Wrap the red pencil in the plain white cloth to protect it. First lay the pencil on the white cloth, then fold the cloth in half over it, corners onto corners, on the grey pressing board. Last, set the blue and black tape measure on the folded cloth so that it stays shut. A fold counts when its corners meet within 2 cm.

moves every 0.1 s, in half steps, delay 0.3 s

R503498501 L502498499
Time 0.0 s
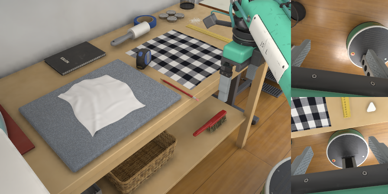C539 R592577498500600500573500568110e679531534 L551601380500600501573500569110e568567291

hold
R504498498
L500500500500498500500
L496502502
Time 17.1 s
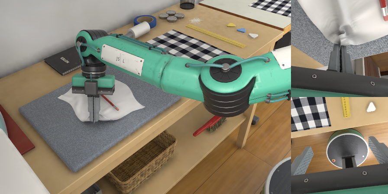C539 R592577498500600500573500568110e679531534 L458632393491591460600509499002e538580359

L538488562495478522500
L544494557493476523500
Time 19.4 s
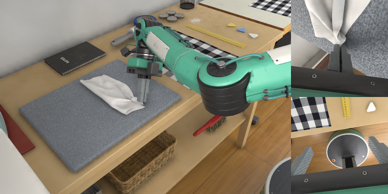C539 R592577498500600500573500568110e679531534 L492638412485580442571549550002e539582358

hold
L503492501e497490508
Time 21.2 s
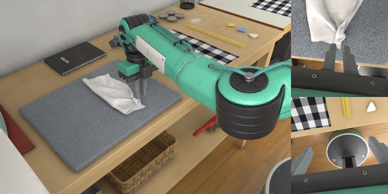C539 R592577498500600500573500568110e679531534 L490631412500600499578501562015e541573333

L502498499500500500494
L498504496
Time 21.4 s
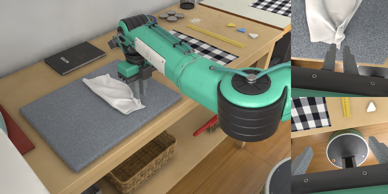C539 R592577498500600500573500568110e679531534 L490631412500600500578500563015e541573333

L492514493500500500487
L489522492
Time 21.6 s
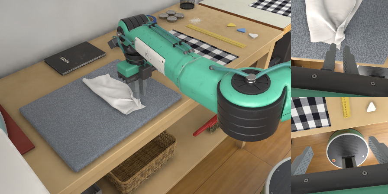C539 R592577498500600500573500568110e679531534 L490631412500600500578500563015e541573333

L492526493
L501524497
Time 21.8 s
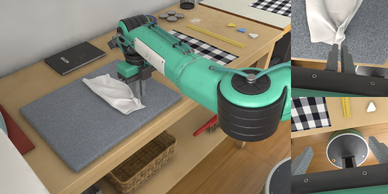C539 R592577498500600500573500568110e679531534 L489632412500600500578500563000e541573333

L511520499
L517514503
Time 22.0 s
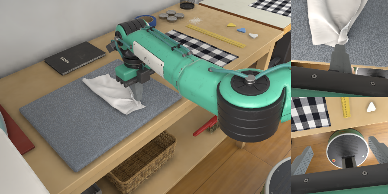C539 R592577498500600500573500568110e679531534 L488634411501600500578499563000e541574333

L520508504
L515506504
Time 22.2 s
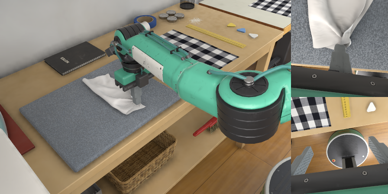C539 R592577498500600500573500568110e679531534 L488638411501600500578499563000e542575333

L510506502
hold
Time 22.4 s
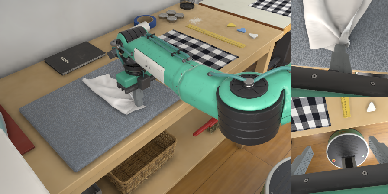C539 R592577498500600500573500568110e679531534 L490639411500600500578500563000e542575333

hold
hold
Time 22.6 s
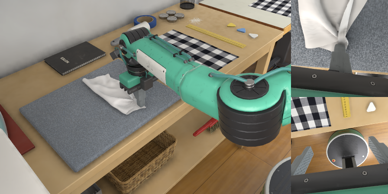C539 R592577498500600500573500568110e679531534 L491640411500600500578500563000e542575333

L503482501
L504462503500502500510
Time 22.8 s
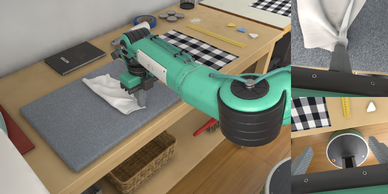C539 R592577498500600500573500568110e679531534 L491640411500600500578500563000e542575333

L504438518501512502509
L504426538501524502517
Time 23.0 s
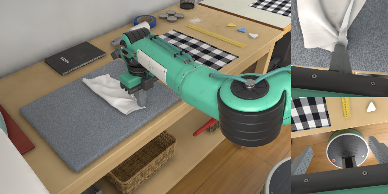C539 R592577498500600500573500568110e679531534 L491640411500600500578500563000e542575333

L504432565503538501500
L502448585504548500517
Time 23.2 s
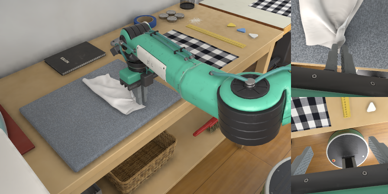C539 R592578498500600500573500568110e679531534 L491633413500600500580500560009e541574333

L504466598504554500500
L504476602504554500508
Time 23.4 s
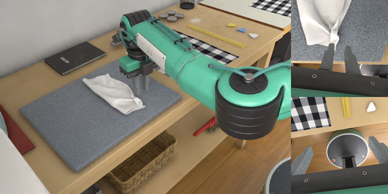C539 R592577498500600500573500568110e679531534 L492626419500600501587500549025e540573338

L505488601504554500500
L505496601503552501507
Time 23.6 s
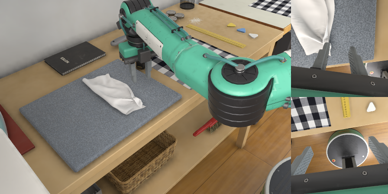C539 R592577498500600500573500568110e679531534 L492622429500600503595499531038e538573346

L506502603504550503500
L504502604505548502506
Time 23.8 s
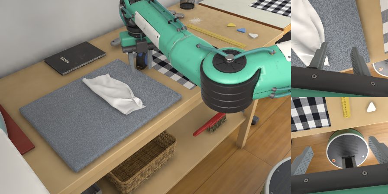C539 R592577498500600500573500568110e679531534 L492621440501600504599498511046e537574356

L504502602505548502500e509494608
L505502599505548502504e512486611
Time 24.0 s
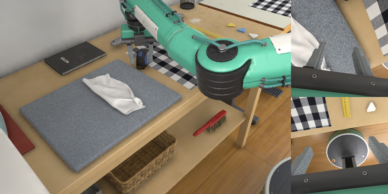C539 R592577498500600500573500568110e679531534 L492621451502600505600499492053e537574367

L504500580503538501500e519490593
L503500554503526501500e516494568
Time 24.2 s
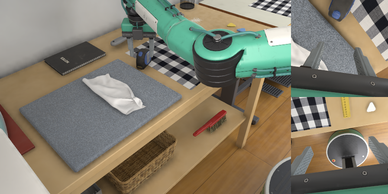C539 R592577498500600500573500568110e679531534 L492622462503600506597499475059e537574377

L503500525503514501500e509498538
L503498507
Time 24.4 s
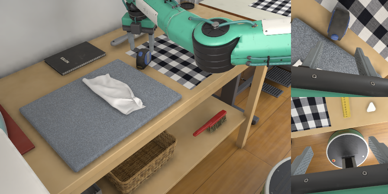C539 R592578498500600500573500568110e679531534 L493622472504600507592499460063e539572387

L502496499
hold
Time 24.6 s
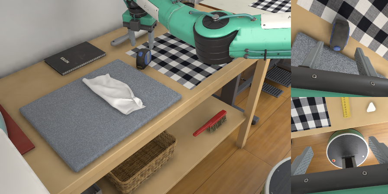C539 R592578498500600500573500568110e678531534 L493623475504600507589499455063e540572391

L502500499500500500496
L504516503500502500500
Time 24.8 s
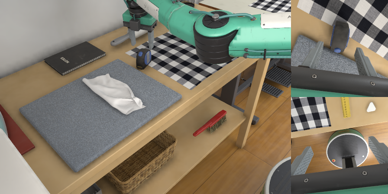C539 R592577498500600500573500568110e679531534 L493623475504600508589500455063e540572391

L504536505501506502500
L506554504
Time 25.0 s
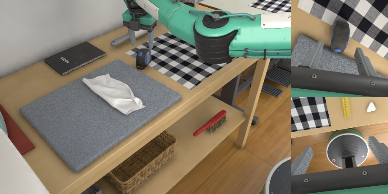C539 R592577498500600500573500568110e679531534 L493623475504600508589500455060e540572391

L506560504500502500500
L506548504
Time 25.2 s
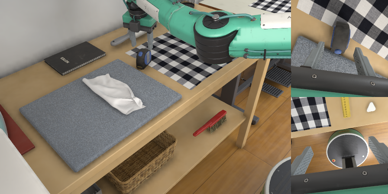C539 R592577498500600500573500568110e679531534 L493626476504600508588500453059e540574392

L505532502
L504514500
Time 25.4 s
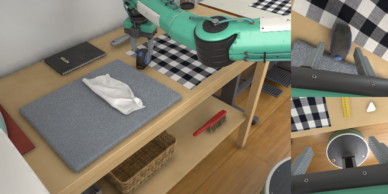C539 R592577498500600500573500568110e679531534 L493633476504600508588500452059e541577392

hold
hold
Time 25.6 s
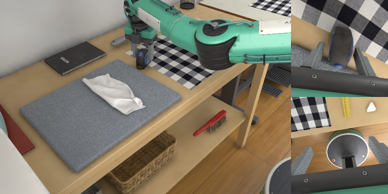C539 R592577498500600500573500568110e678531534 L493637476504600507588500452059e542579393

L502496499500500500460
L502496499500500500460
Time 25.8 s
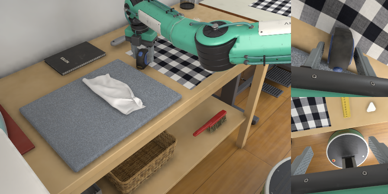C539 R592577498500600500573500568110e678531534 L493638477504600508588500452059e542579393

L504496500500500500460
L504496500501500502465
hold
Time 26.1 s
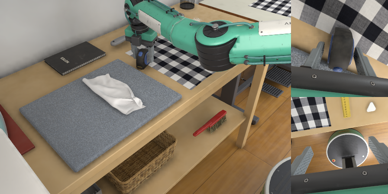C539 R592577498500600500573500568110e679531534 L493638476504600508588500452046e542579393

hold
L502472499
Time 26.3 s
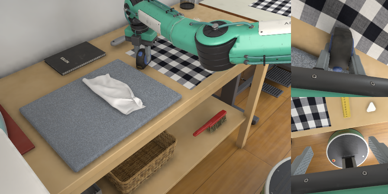C539 R592577498500600500573500568110e679531534 L493638477504600508588500452032e542579393

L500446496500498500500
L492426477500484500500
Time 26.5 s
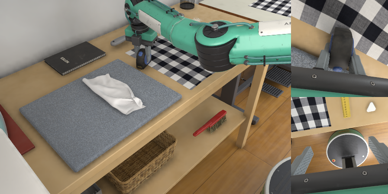C539 R592577498500600500573500568110e679531534 L493638477504600508588501452032e542579393

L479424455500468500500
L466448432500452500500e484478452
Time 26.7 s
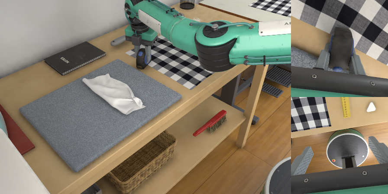C539 R592578498500600500573500568110e679531534 L493635477504600508588501452032e541577392

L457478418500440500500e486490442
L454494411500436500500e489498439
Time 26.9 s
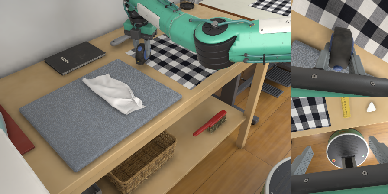C539 R592577498500600500573500568110e679531534 L492627474503600508591501459033e539574388

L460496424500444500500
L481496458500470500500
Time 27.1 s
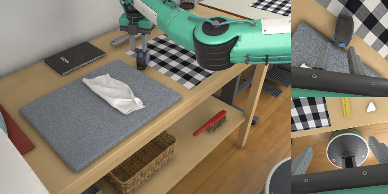C539 R592577498500600500573500568110e679530534 L487623466501600509597501477016e538573381

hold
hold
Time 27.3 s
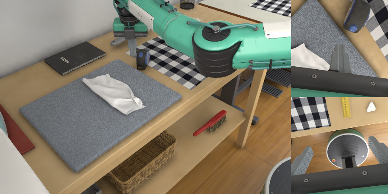C539 R592577498500600500573500568110e679531534 L482622456499600509600501501000e537573374

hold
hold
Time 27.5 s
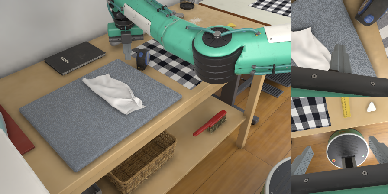C539 R592577498500600500573500568110e679531534 L480622453499600509600500509000e537573373

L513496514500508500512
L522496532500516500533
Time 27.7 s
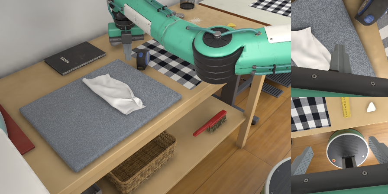C539 R592577498500600500573500568110e679531534 L480622454499600509600500509000e537573373

L532496549500524500500
L537494556500528500525
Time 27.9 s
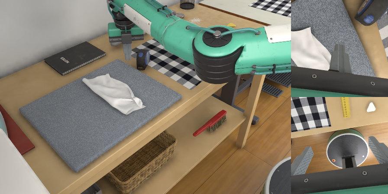C539 R592577498500600500573500568110e679531534 L480623454499600509600500508000e537573374

L540494561500530500500
L538494557500528500510
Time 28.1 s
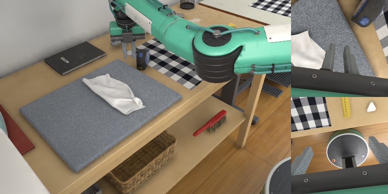C539 R592577498500600500573500568110e679531534 L483622458500600509600500501033e537573377

L531496547500524500500
L522496534500516500500
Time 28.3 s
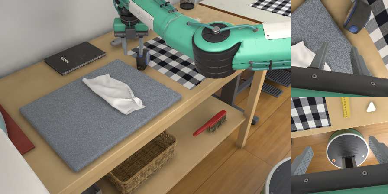C539 R592577498500600500573500568110e679531534 L487622464501600509599500490053e538573382

L512496516500508500500
L506496504
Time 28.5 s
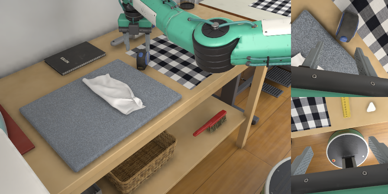C539 R592577498500600500573500568110e679531534 L490622470502600509598500480063e539573387

hold
hold
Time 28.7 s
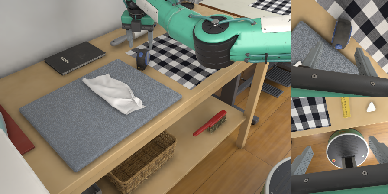C539 R592577498500600500573500568110e678531534 L492622474502600508597500475063e540573389

L505518502501500502496
L504540505
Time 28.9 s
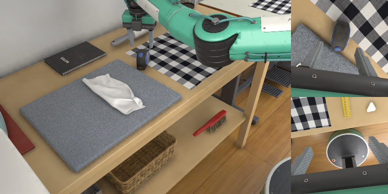C539 R592577498500600500573500568110e678530534 L492622474502600508597500474063e539573389

L504558505500500500500
L504562505e508520518
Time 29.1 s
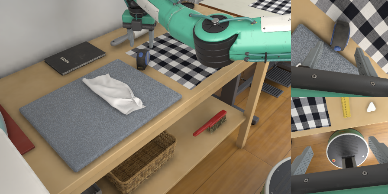C539 R592577498500600500573500568110e679530534 L492623474502600509597500474060e540574388

L504552505
L504532503
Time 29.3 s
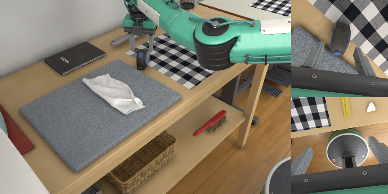C539 R592577498500600500573500568110e679531534 L492629475502600509597500474059e540577389

R504498500 L504514500
L504504498
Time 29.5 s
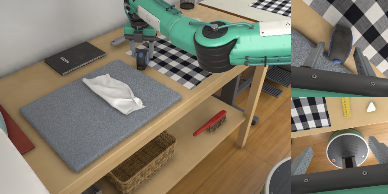C539 R592578498500600500573500568110e679531534 L493636475502600508597500474059e541578390

hold
L502496499500500500460
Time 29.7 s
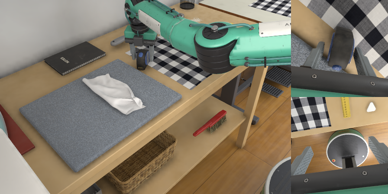C539 R592577498500600500573500568110e679531534 L493638475502600508597500474059e541579390

L503496501500500500460
L504496500500500500460
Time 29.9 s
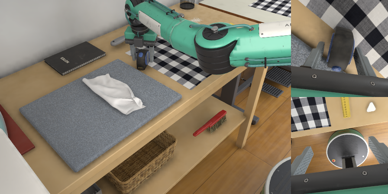C539 R592577498500600500573500568110e679531534 L493638475502600509597500474059e541579390

L504496500500500500468
hold
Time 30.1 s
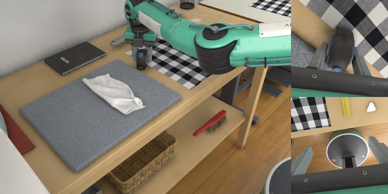C539 R592577498500600500573500568110e679531534 L492638475502600509597500474032e541579391

hold
L504474498
L503450496501498502500
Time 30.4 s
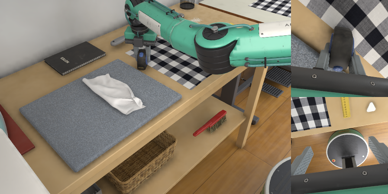C539 R592578498500600500573500568110e679531534 L493638475502600509597500474032e541579391

L493428481501490502500
L482424462500478500500
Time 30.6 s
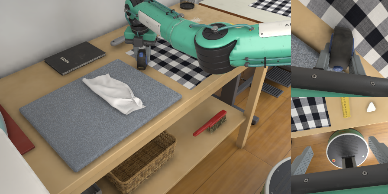C539 R592578498500600500573500568110e679531534 L493637475503600508597500474032e541579390

L469442437500464500500
L457472418500452500500
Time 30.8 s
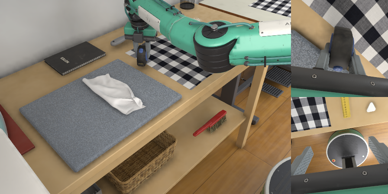C539 R592578498500600500573500568110e679531534 L492630474501600509597501477032e540576388

L451490408500446500500
L451492408500444500500e492494444
